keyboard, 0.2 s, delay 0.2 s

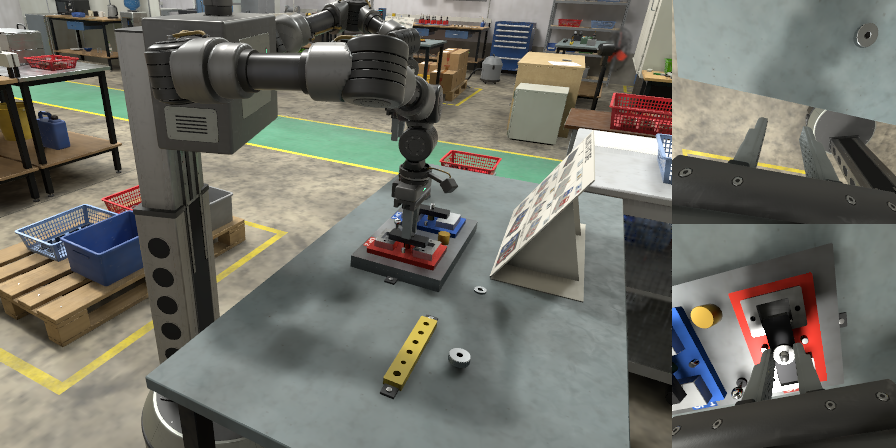R 181 487 982, 0 100 0, -47 0 -88, 24. L 213 422 1545, 0 100 0, -47 0 -88, 40. Base. Camera 1422, 1 44 90, 100 -3 0

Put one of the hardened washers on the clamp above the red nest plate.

R> z12
